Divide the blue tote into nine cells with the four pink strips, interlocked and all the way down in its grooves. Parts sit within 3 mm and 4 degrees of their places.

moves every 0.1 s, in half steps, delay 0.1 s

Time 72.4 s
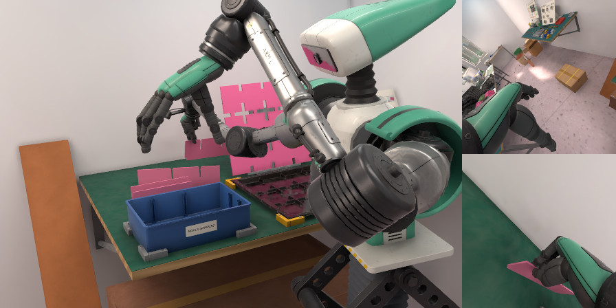C516 R456613690519596520456489589000t513536624i524547624m502551624r490542556l478541551e507592594 L480546433500600499598500520096t515512623i521394624m504394625r487393622l472396602e538551379

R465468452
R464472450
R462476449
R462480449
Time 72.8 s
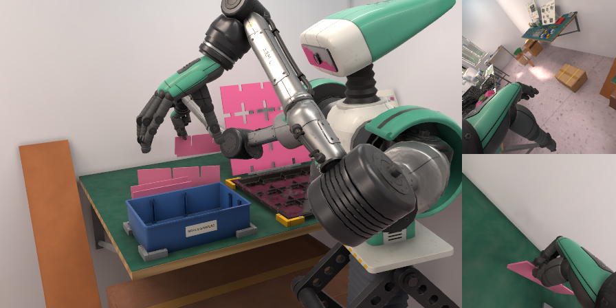C516 R448606680518596520456489589000t513536624i524547624m502551624r490542556l478541551e503592590 L480546433500600499598500520096t515512623i521394624m504394625r487393622l472396602e538551379

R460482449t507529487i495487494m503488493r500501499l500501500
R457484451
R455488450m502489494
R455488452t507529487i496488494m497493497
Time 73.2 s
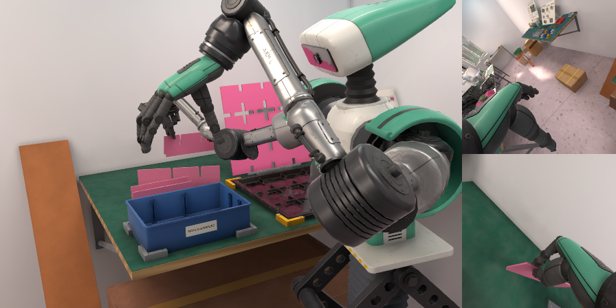C516 R438603669518596520456489589000t513536624i523546624m509551624r490543556l478542551e499591584 L480546433500600499598500520096t515512623i521394624m504394625r487393622l472396602e538551379

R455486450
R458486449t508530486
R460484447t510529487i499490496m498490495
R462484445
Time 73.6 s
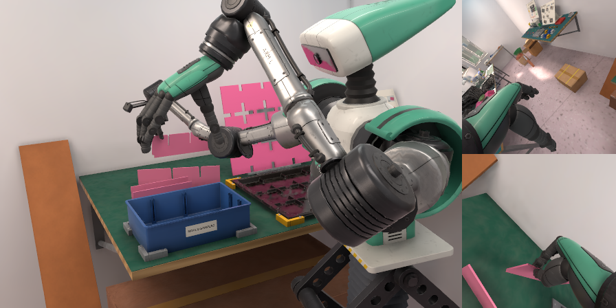C516 R429600658518596520456490589000t511537624i521546624m506552625r490543556l478542551e495588580 L480546433500600499598500520096t515512623i521394624m504394625r487393622l472396602e538551379

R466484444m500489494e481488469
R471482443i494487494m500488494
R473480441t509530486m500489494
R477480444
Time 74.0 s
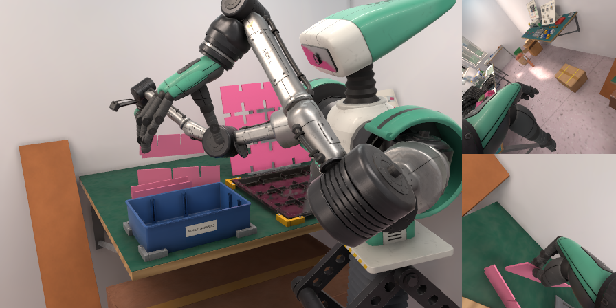C516 R422596645518596520456490589000t513537624i523547625m505551625r490543556l478542551e491585573 L480546433500600499598500520096t515512623i521394624m504394625r487393622l472396602e538551379

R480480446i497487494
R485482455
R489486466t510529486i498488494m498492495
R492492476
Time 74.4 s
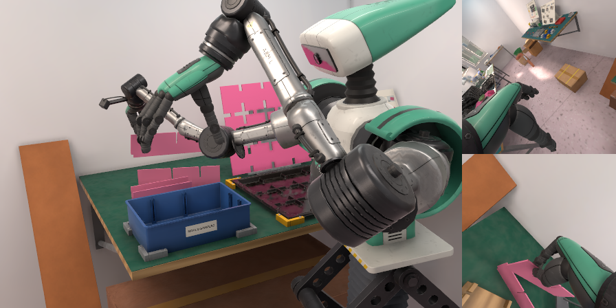C516 R418592635518596520456490589000t514537624i522549625m508551625r490543556l478542551e488584568 L480546433500600500598500520096t515512623i521394624m504394625r487393622l472396602e538551379

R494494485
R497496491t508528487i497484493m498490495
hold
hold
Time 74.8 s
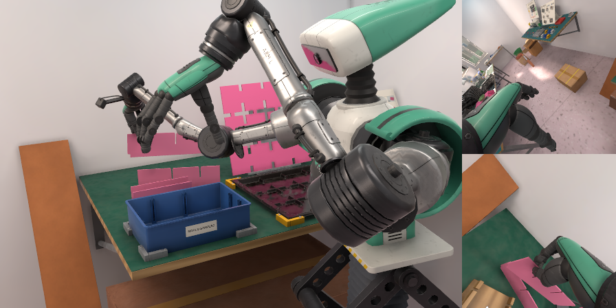C516 R417591632518596520456490589000t515539623i522551626m508552625r490543556l478542551e488583566 L480546433500600500598500520096t515512623i521394624m504394625r487393622l472396602e538551379

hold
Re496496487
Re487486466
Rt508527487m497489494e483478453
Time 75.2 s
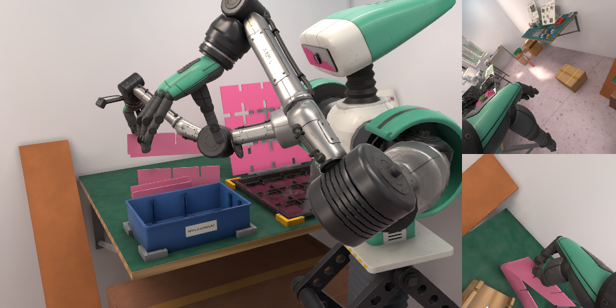C516 R417591632518596520456490589000t515539623i522551626m508552625r490543556l478542551e487583565 L480546433500600500598500520096t515512623i521394624m504394625r487393622l472396602e538551379

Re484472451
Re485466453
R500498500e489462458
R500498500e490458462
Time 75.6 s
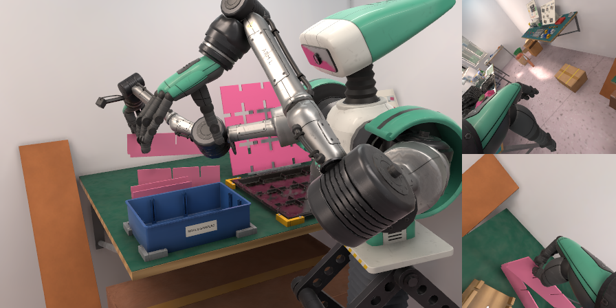C516 R417591632518596519456490589000t515539623i522551626m507552625r490543556l478542551e484577555 L480546433500600500598500520096t515512623i521394624m504394625r487393622l472396602e538551379

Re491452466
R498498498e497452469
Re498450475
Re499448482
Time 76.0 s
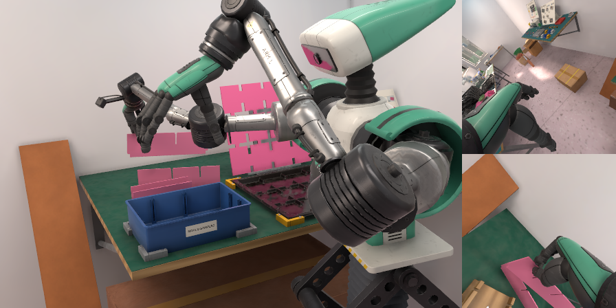C516 R417591632518596519456490589000t515539623i522551626m507552625r490543556l478542551e482567548 L480546433500600500598500520096t515512623i521394624m504394625r487393622l472396602e538551379

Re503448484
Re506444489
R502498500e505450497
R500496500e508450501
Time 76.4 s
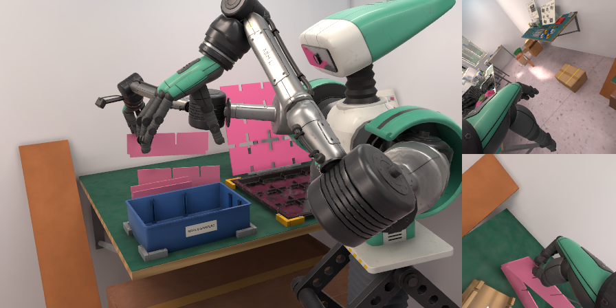C516 R417592632518596519456490590000t515539623i522551626m507552625r490543556l478542551e483556545 L480546433500600500598500520096t515512623i521394624m504394625r487393622l472396602e538551379

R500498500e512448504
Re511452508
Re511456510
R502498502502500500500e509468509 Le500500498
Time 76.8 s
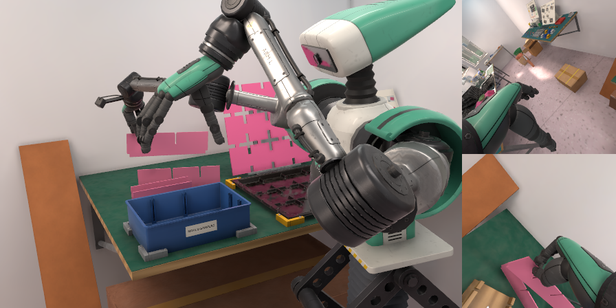C516 R417592632519596519456490590000t515539623i522551626m507552625r490543556l478542551e484545546 L480546433500600500598500520096t515512623i521394624m504394625r487393622l472396602e538551379

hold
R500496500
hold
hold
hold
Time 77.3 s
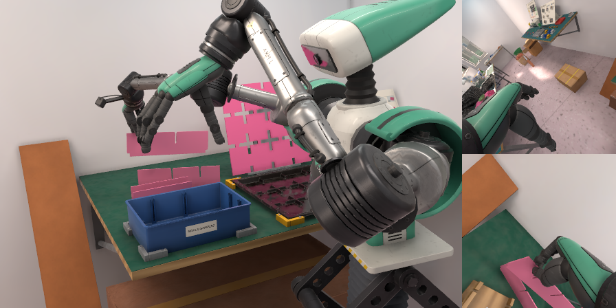C516 R417591632518596520456490589000t515539623i522551626m507552625r490543556l478542551e485541547 L480546433500600500598500520096t515512623i521394624m504394625r487393622l472396602e538551379

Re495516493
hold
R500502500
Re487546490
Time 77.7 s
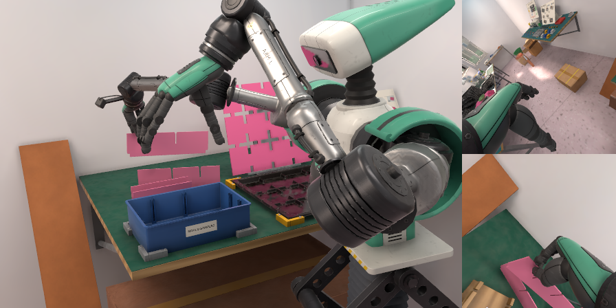C516 R417591632519596520456490589000t515539623i522551626m507552625r490543556l478542551e485543546 L480546433500600500598500520096t515512623i521394624m504394625r487393622l472396602e538551379

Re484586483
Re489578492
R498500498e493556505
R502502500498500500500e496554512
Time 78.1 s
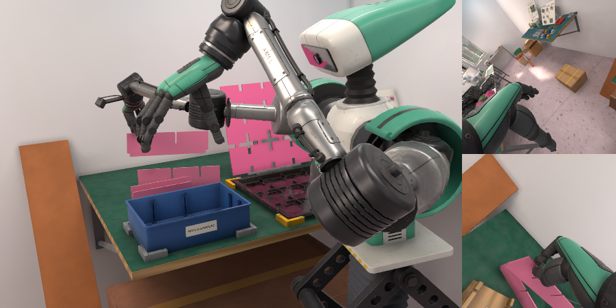C516 R417591632519596521456489589000t515539623i522551626m507552625r490543556l478542551e483555544 L480546433500600500598500520096t515512623i521394624m504394625r487393622l472396602e538550379

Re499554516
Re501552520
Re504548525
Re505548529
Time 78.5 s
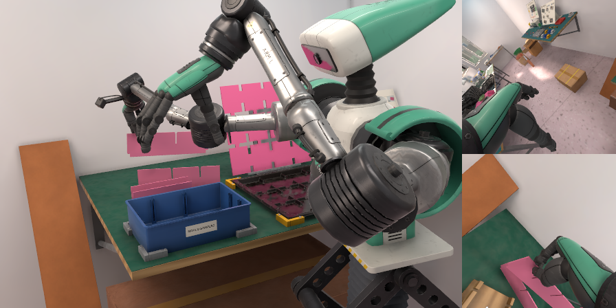C516 R417591632519596520456490589000t515539623i522551626m507552625r490543556l478542551e482567547 L480546433500600500598500520096t515512623i521394624m504394625r487393622l472396602e538551379

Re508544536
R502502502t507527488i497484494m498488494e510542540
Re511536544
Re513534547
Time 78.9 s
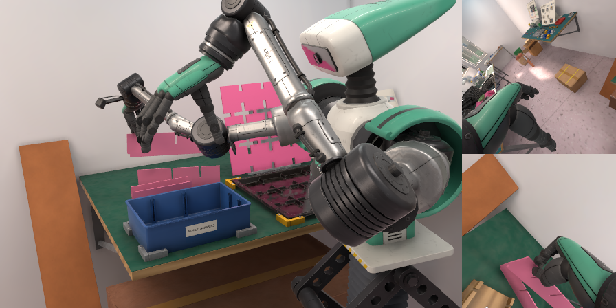C516 R417591632519596521456489589000t515538624i524550626m506551625r490543556l478542551e484577555 L480546433500600500598500520096t515512623i521394624m504394625r487393622l472396602e538550379

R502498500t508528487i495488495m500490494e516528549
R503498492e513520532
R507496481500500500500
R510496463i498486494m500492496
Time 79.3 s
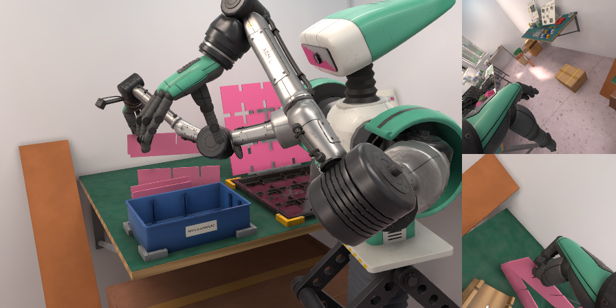C516 R417591630519596521456489589000t515538624i521550626m505550624r490543556l478542551e487583563 L480546433500600500598500520096t515512623i521394624m504394625r487393622l472396602e538550379

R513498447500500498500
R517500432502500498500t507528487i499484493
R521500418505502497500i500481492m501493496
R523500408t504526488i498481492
